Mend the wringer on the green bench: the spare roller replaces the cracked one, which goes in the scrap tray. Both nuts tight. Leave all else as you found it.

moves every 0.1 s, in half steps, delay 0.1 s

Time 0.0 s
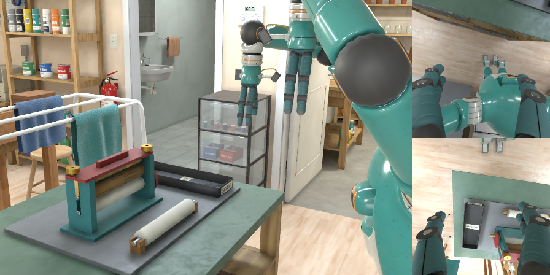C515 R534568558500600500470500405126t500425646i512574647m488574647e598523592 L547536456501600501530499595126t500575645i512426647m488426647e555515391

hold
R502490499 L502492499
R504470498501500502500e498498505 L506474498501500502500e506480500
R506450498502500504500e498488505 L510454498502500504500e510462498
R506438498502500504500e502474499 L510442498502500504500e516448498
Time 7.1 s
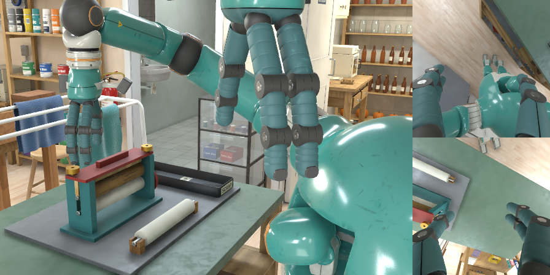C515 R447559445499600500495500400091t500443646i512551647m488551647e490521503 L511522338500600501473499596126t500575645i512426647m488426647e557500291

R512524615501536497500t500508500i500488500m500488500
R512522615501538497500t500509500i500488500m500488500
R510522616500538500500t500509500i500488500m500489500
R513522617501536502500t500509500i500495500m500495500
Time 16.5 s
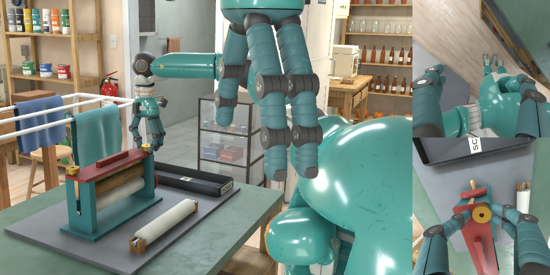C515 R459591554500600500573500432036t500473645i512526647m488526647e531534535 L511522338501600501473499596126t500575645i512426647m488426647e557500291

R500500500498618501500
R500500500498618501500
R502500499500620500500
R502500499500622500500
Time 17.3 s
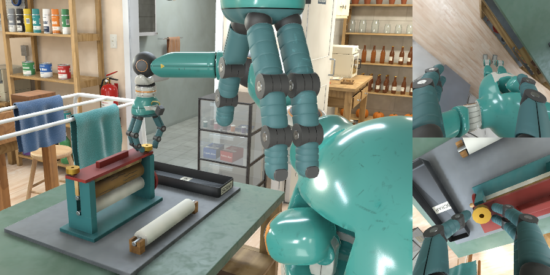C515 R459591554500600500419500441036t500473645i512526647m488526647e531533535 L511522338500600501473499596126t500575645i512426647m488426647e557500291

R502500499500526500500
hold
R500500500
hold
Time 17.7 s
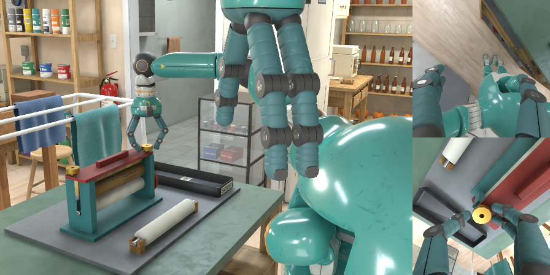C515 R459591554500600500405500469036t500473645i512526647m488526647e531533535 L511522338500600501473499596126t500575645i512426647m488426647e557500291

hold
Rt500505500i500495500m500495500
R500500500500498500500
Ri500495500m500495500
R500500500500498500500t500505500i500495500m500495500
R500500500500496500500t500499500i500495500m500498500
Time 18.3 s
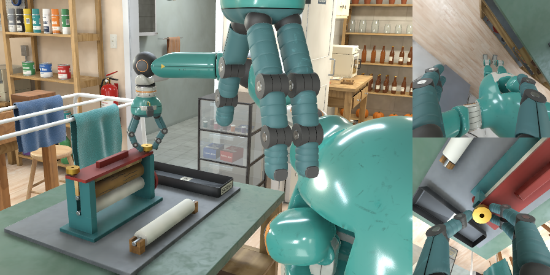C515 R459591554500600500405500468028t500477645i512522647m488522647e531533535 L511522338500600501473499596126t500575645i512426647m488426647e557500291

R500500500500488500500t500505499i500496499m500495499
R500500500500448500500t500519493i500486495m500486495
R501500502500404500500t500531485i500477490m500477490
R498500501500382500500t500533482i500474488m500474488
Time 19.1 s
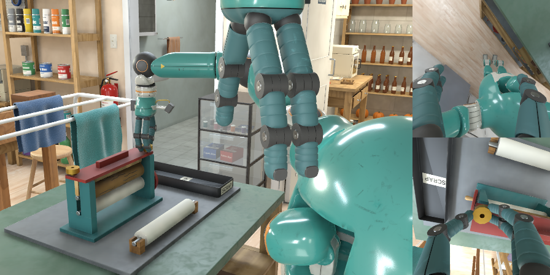C515 R459591554500600500490500401023t500480645i512519646m488520646e531533535 L511522338500600501473499596126t500575645i512426647m488426647e557500291

R497498499502378499500
R498498497501378502500
R498498497501378502500
R499498498500378500500
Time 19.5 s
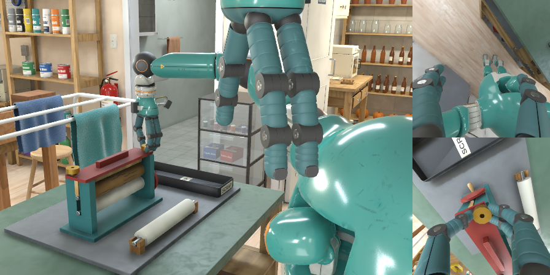C515 R459591554500600500571500430023t500480645i512519646m488520646e531534535 L511521338500600501473499596126t500575645i512426647m488426647e557500291

R499498498502380499500
R500498496501380502500
R501498497501380502500
R501498497500378500500e501506502
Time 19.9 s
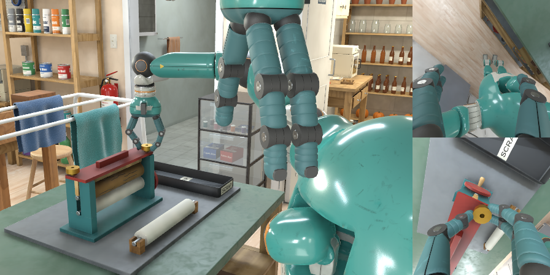C515 R459591554500600500599500510023t500480645i512519646m488520646e531533535 L510522338500600501473499596126t500575645i512426647m488426647e557500291

R501498497500378500500
R501498497500378500500
R502498499500378500500
R502498499500378500500
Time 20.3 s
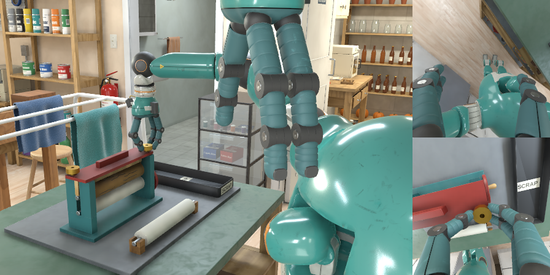C515 R459591554500600500554500584023t500480645i512519646m488520646e531534535 L511522338500600501473499596126t500575645i512426647m488426647e557500291

R502498499500380500500
R502498499500380500500
R503498501498380501500
R503498501498380501500e504508503
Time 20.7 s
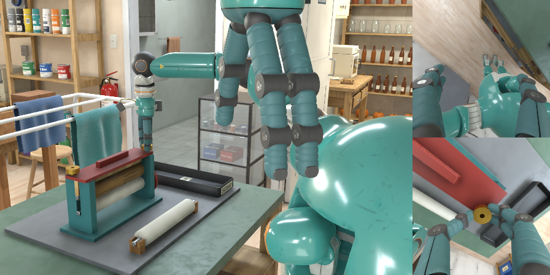C515 R459591553500600500468500595023t500480645i512519646m488520646e531533535 L511522338500600501473499596126t500575645i512426647m488426647e557500291

R501498502500388500500
R501498502500428500500
R500498500500474500500
R500498500500496500500
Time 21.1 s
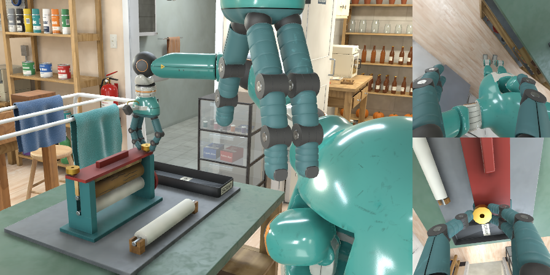C515 R459591554500600500418500557023t500480645i512519646m488520646e531534535 L511522338500600501473499596126t500575645i512426647m488426647e556500291

hold
Rt500525488i500479492m500479492
Rt500509497i500493498m500493498
R500498500500502500500t500499500i500501500m500501500
R500498500500504500500t500498500i500502500m500502500
R500500500500514500500t500497500i500503500m500503500
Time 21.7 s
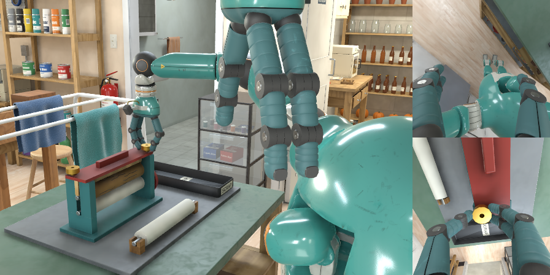C515 R459591554500600500418500557027t500477645i512521647m488521647e531534535 L511522338500600501473499596126t500575645i512426647m488426647e557500291

R500500500500554500500t500497500i500504500m500504500
R499500498500596500500t500497500
R499500498500616500500
R500500500498620501500i500502500
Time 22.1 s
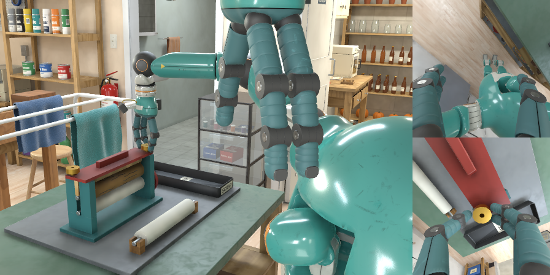C515 R459591553500600500454500589034t500474645i512524647m488525647e531534535 L511522338500600501473499596126t500575645i512426647m488426647e557500291

R498500501498620501500m500501500
R498500501500622500500t500499500
R498500501499622498500
R498500501500622500500e497506502
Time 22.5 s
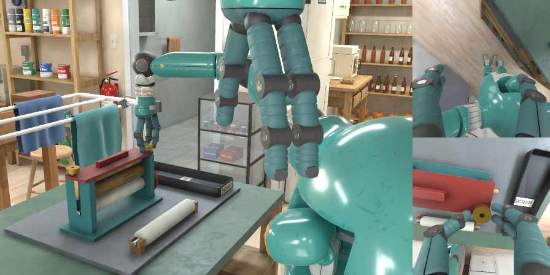C515 R459591554500600500540500592036t500473645i512526647m488526647e531533535 L511522338500600501473499596126t500575645i512426647m488426647e556500291

R500500500500622500500
R500500500500620500500
R501502502499620498500
R498500501500622500500
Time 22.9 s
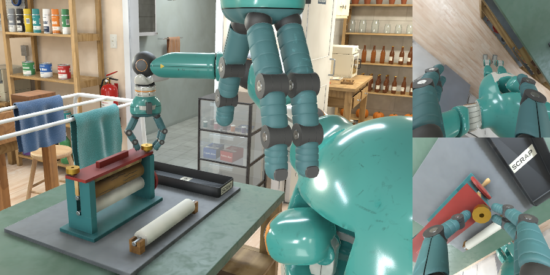C515 R459591554500600500596500526036t500473645i512526647m488526647e531534535 L511522338500600501473499596126t500575645i512426647m488426647e557500291

R498500501500620500500
R501500502500620500500
R501500502500622500500
R500498500500620500500
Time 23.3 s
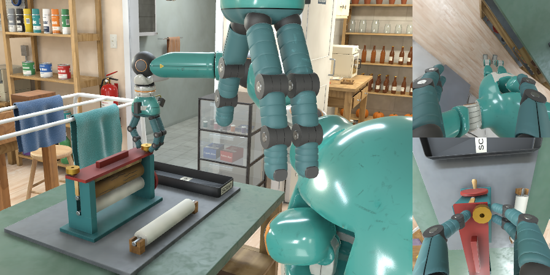C515 R459591554500600500581500441036t500473645i512526647m488526647e531533535 L511522338500600501473499596126t500575645i512426647m488426647e557500291

R500500500500620500500e501506502
R502500499500620500500
R502500499498620501500
R503500501500622500500
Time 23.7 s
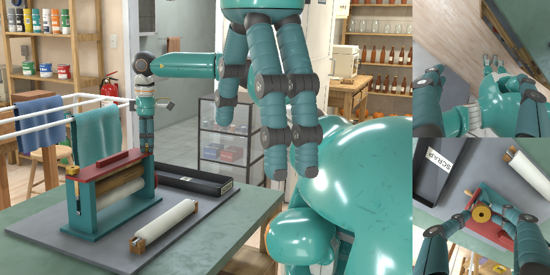C515 R459591554500600500506500400036t500473645i512526647m488526647e531534535 L511522338500600501473499596126t500575645i512426647m488426647e557500291

R501500502500620500500
R500500500500622500500
R501500497500620500500
R501500497500612500500
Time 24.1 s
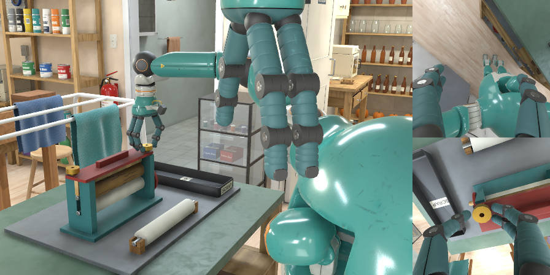C515 R459591554500600501426500433036t500473645i512526647m488526647e531533535 L511522338500600501473499596126t500575645i512426647m488426647e557500291

R502500499498572501500
R500500500498526501500
hold
hold
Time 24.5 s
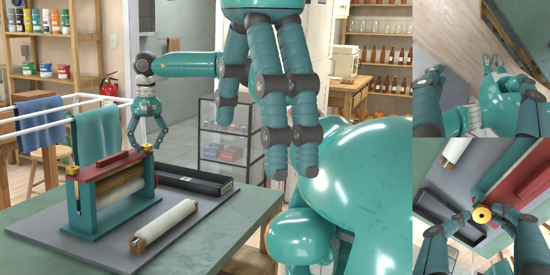C515 R459591554500600500405500470036t500473645i512526647m488526647e531533535 L511522338500600501473499596126t500575645i512426647m488426647e557500291

Rt500504500i500495500m500496500
R500500500500498500500m500495500
Rt500504500i500495500m500495500
R500500500500496500500t500504500i500494500m500495500
Rt500499500i500494500m500495500
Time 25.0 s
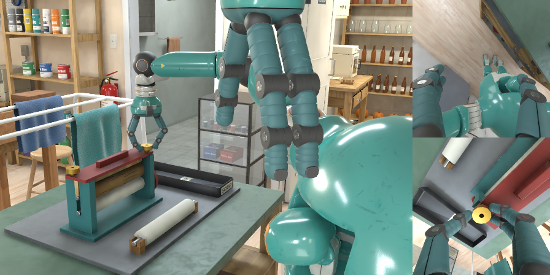C515 R459591554500600500405500469029t500476645i512522647m488522647e531533535 L511522338500600501473499596126t500575645i512426647m488426647e557500291

R500500500500488500500t500501500i500499500m500499500
R501500502500448500500t500513495i500491496m500490496e499508503
R501500502502404499500t500527489i500482492m500482493
R500500500500384500500t500534482i500473487m500474488
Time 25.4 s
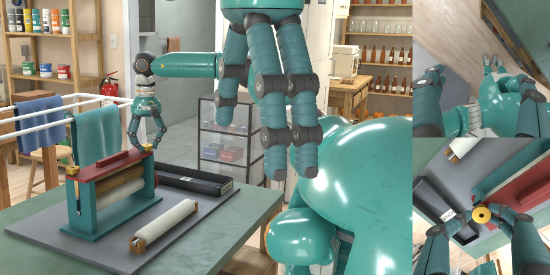C515 R459591554500600500417500445025t500477645i512520647m488520646e531533535 L510522338500600501473499596126t500575645i512426647m488426647e557500291

R500498500500380500500t500532483i500474488m500475489
R498498501500380500500t500532483i500473488m500474489
R497498499500378500500
R497498499501378502500t500531484
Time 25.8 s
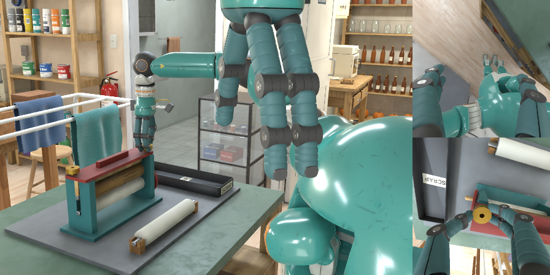C515 R459591554500600500489500401023t500479644i512519646m488519646e531533535 L511522338500600501473499596126t500575645i512426647m488426647e557500291

R499498498501378502500
R499498498501380502500
R499498498502378499500e498506501
R499498498502378499500
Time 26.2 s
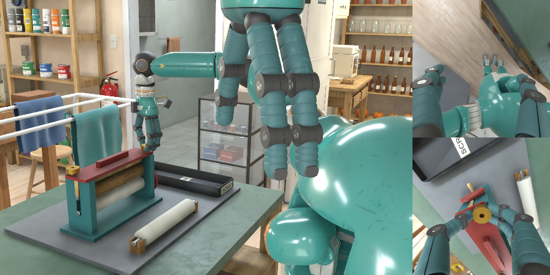C515 R459591554500600500571500429023t500479644i512519646m488519646e531533535 L511522338500600501473499596126t500575645i512426647m488426647e557500291

R499498498500380500500
R499498498501380502500
R499498498501378502500
R499498498500378500500
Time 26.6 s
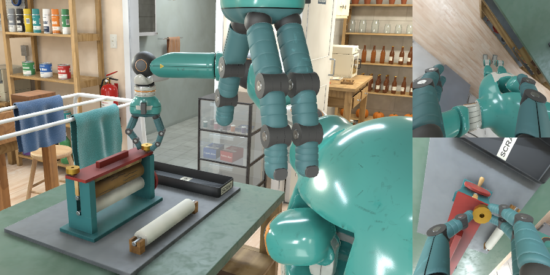C515 R459591554500600500599500511023t500479644i512519646m488519646e531534535 L511521338500600501473499596126t500575645i512426647m488426647e556500291

R499498498500380500500
R501498497501378502500
R502498499499380503500e505506504
R502498499500380500500
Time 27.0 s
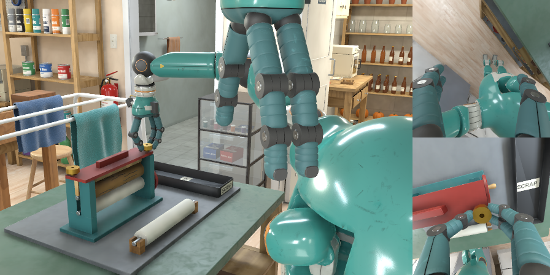C515 R459591554500600500554500584023t500479644i512519646m488519646e531533535 L511522338500600501473499596126t500575645i512426647m488426647e556500291

R502498499500378500500
R502498499500380500500
R500498500500378500500
R500498500500378500500
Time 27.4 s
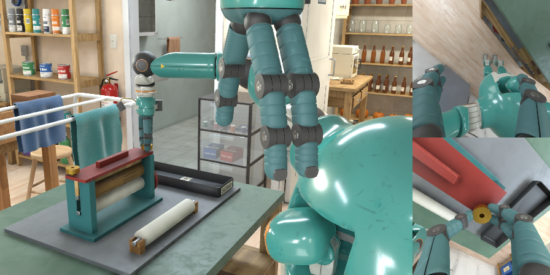C515 R459591554500600500469500595023t500479644i512519646m488519646e531534535 L511522338500600501473499596126t500575645i512426647m488426647e557500291

R500498500500388500500
R500498500500430500500
R500498500500472500500
hold
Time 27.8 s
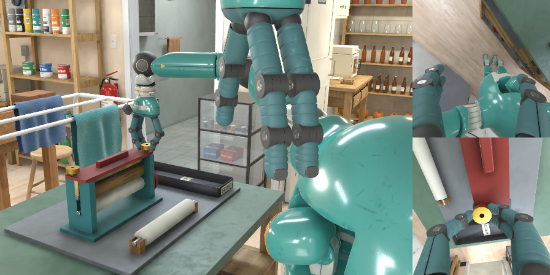C515 R459591554500600500418500557023t500479644i512519646m488519646e531533535 L511522338500600501473499596126t500575645i512426647m488426647e557500291

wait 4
R500496500
hold
hold
R500496500500502500500t500517493i500486495m500486495
Rt500501500i500499500m500499500
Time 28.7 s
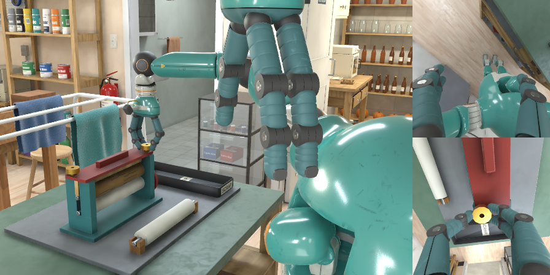C515 R459591554500600500418500557023t500479644i512519646m488519646e532533535 L511522338500600501473499596126t500575645i512426647m488426647e557500291

R500496500500504500500t500499500i500501500m500501500
R500498500499514498500t500498500i500503500m500503500
R500498500499554498500t500497500i500504500m500504500e498508501
R499500498500596500500
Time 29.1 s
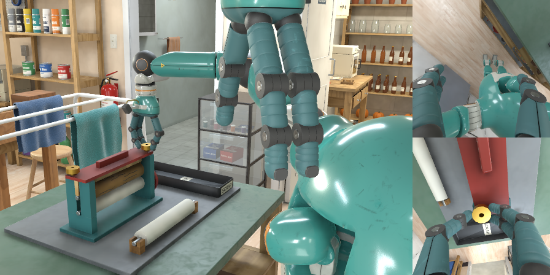C515 R459590554500600500423500564029t500476645i512522647m488522647e531533535 L511521338500600501473499596126t500575645i512426647m488426647e557500291

R499500498500616500500i500503500
R500502500500620500500i500503500m500502500
R500500500500620500500m500502500
R500500500500622500500t500499500
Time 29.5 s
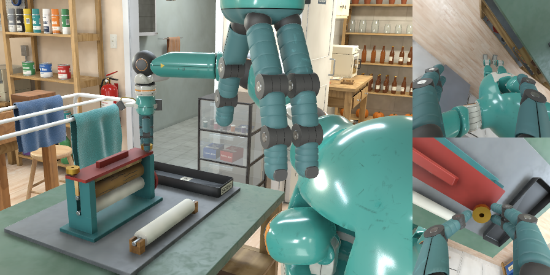C515 R459590554500600500497500600034t500474645i512525647m488525647e531534535 L511522338500600501473499596126t500575645i512426647m488426647e557500291

R498500501500622500500
R497500499500622500500m500501500
R498500501498620501500
R500500500500620500500
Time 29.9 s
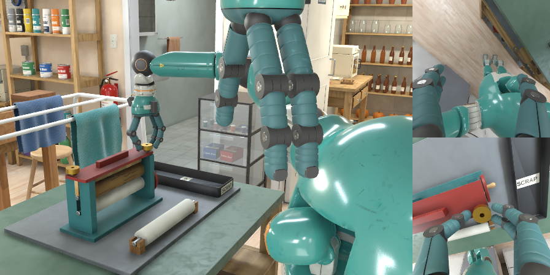C515 R459590554500600500576500565036t500473645i512526647m488526647e531533535 L511522338500600501473499596126t500575645i512426647m488426647e557500291

R501500502500620500500e501506502
R500500500500620500500
R499500503500622500500
R501500502500622500500
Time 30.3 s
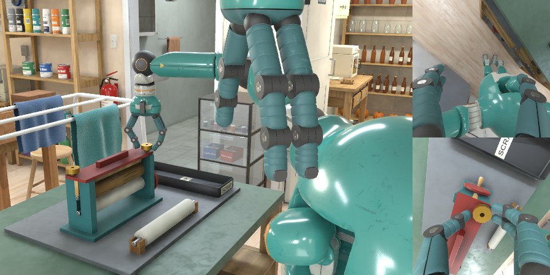C515 R459590554500600500598500482036t500473645i512526647m488526647e531534535 L511522338500600501473499596126t500575645i512426647m488426647e556500291

R501500502500622500500
R501500502500620500500
R500500500500620500500
R500500500498620501500
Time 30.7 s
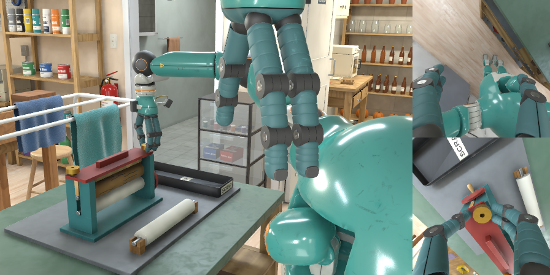C515 R459590554500600501548500412036t500473645i512526647m488526647e531533535 L511522338500600501473499596126t500575645i512426647m488426647e557500291

R502500499498620501500e499504503
R503500501500620500500
R502500499500620500500
R502500499499622498500
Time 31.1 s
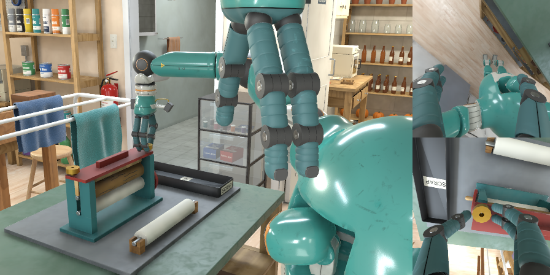C515 R459590554500600500462500407036t500473645i512526647m488526647e531533535 L511522338500600501473499596126t500575645i512426647m488426647e557500291

R502500499500622500500
R500500500500614500500
R500500500498572501500
hold
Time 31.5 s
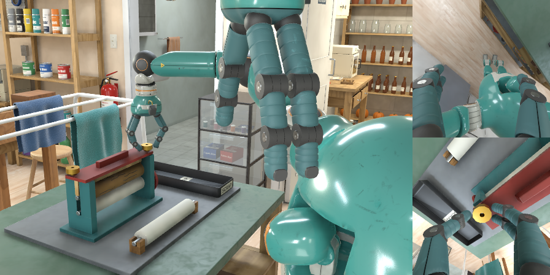C515 R459590554500600500406500466036t500473645i512526647m488526647e531533535 L511522338500600501473499596126t500575645i512426647m488426647e557500291

R500500500500504500500
hold
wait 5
R500502500
hold
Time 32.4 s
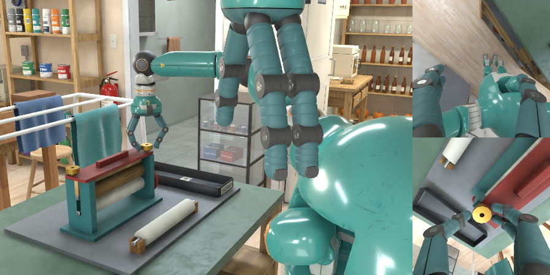C515 R459590554500600500404500470036t500473645i512526647m488526647e531533535 L511522338500600501473499596126t500575645i512426647m488426647e557500291

hold
hold
Rt500504501i500494500m500495500
R500500500500498500500
Rt500504500m500495500
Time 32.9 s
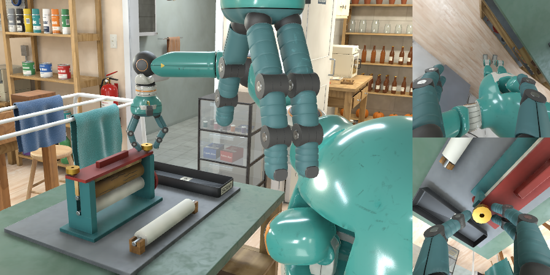C515 R459591554500600500405500470033t500475646i512524647m488525647e531533535 L511522338500600501473499596126t500575645i512426647m488426647e557500291

R500500500500496500500t500506500i500494500m500495500
R500500500500496500500t500501500i500499500m500494500
R500500500500488500500t500506498i500495498m500495498
R500500500500448500500t500519492i500485494m500486495
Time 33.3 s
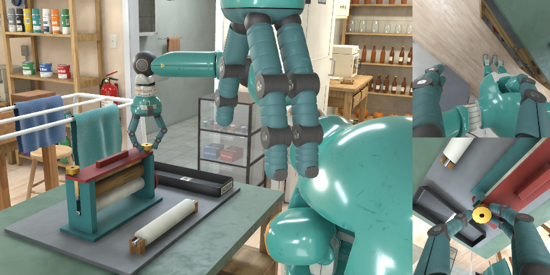C515 R459590554500600500406500467027t500477646i512522647m488521647e531533535 L511522338500600501473499596126t500575645i512426647m488426647e557500291

R501500502500406500500t500530485i500476490m500478490e501508502
R498498501500384500500t500525489i500481493m500482493
R498498501500380500500i500480493m500481493
R498498501501378502500
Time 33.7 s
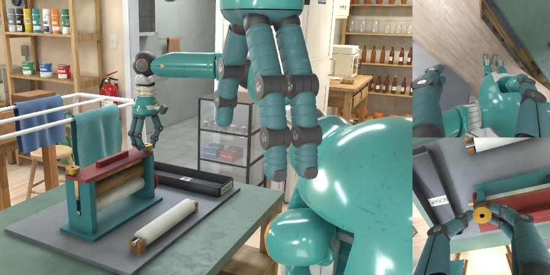C515 R459591554500600500447500415024t500479645i512520646m488520646e531534535 L511522338501600501473499596126t500575645i512426647m488426647e556500291

R500498500501378502500
R500498500500378500500
R498498501502380499500
R499498498502380499500
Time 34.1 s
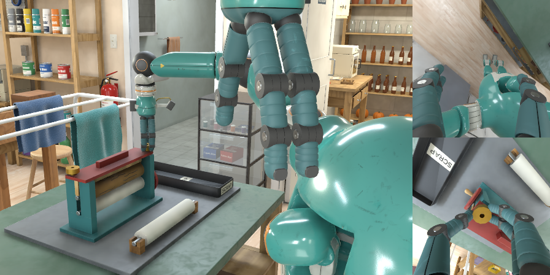C515 R459591554500600500533500406024t500479645i512520646m488520646e531533535 L511521338500600501473499596126t500575645i512426647m488426647e556500291

R499498498501378502500
R500498500500378500500t500525488i500479492m500480492e499506503
R500498500500378500500
R500498500500380500500t500527487i500478491m500479491
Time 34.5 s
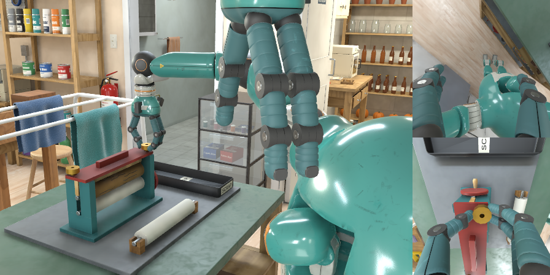C515 R459591554500600500594500467023t500479645i512520646m488520646e531533535 L511521338500600501473499596126t500575645i512426647m488426647e557500291

R500498500501380502500
R502498499501378502500t500530485i500476490m500476490
R502498499501378502500t500532482i500473488m500474488
R500498500500380500500
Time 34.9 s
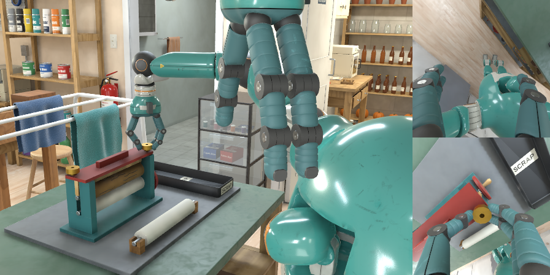C515 R459591554500600500585500552023t500479645i512520646m488520646e531533535 L510522338500600501473499596126t500575645i512426647m488426647e557500291

R500498500500378500500m500474489
R502498499500378500500t500532483e501506502
R503498501500378500500
R501498502500380500500
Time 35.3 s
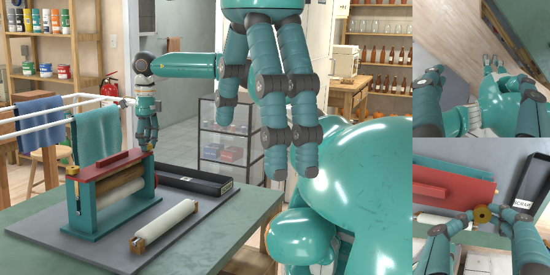C515 R459591554500600500513500599023t500480645i512519646m488519646e531534535 L510522338500600501473499596126t500575645i512426647m488426647e557500291

R501498502500380500500
R501498502498378501500
R501498502498388501500
R501498502500428500500
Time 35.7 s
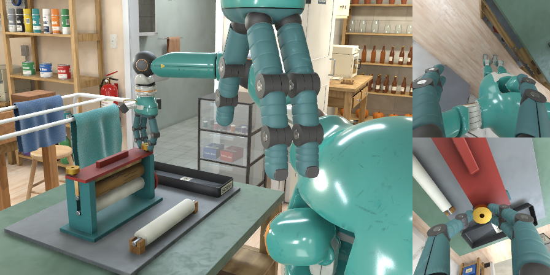C515 R459591554500600500432500573023t500479645i512519646m488519646e531534535 L511521338500600501473499596126t500575645i512426647m488426647e557500291

R500498500500472500500
hold
hold
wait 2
R500496500
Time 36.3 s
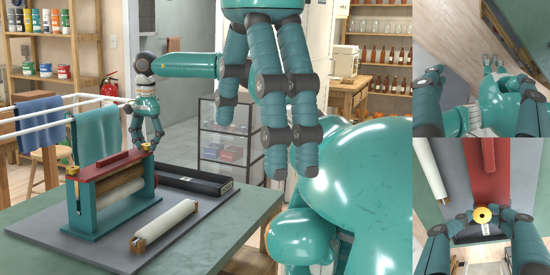C515 R459590554500600500418500557023t500480645i512519646m488519646e532534535 L511522338500600501473499596126t500575645i512426647m488426647e557500291

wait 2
Rt500517493i500486495m500486495
R500496500500502500500t500501500i500499500m500499500
R500496500500504500500t500499500i500501500m500501500
R500496500500514500500t500498500i500503500m500503500
R500498500500552500500t500497500i500504500m500504500
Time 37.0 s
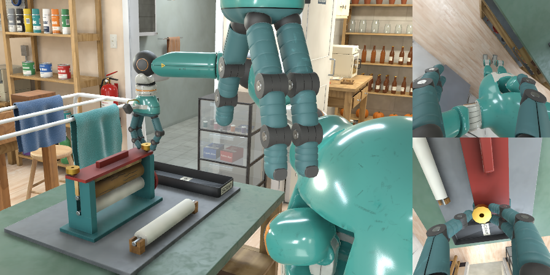C515 R459590554500600500419500559027t500477645i512521647m488521647e532534535 L511521338500600501473499596126t500575645i512426647m488426647e557500291

R500500500499592498500e498506501
R499500498499612498500t500498500i500503500
R497500499500618500500m500502500
R500502500500618500500t500499500i500502500m500502500
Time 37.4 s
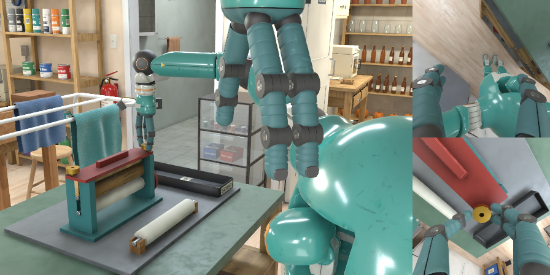C515 R459590554500600500473500596034t500474645i512525647m488524647e531534535 L511522338500600501473499596126t500575645i512426647m488426647e557500291

R499500498500616500500t500499500
R497500499500618500500
R498500501500616500500t500499500
R498500501500616500500
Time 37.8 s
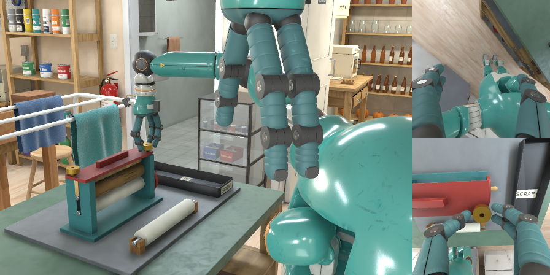C515 R459590554500600500556500583036t500473645i512526647m488526647e531533535 L511522338500600501473499596126t500575645i512426647m488426647e557500291

R501500502500618500500
R500500500500618500500e501506502
R501500502498618501500
R498498501498616501500
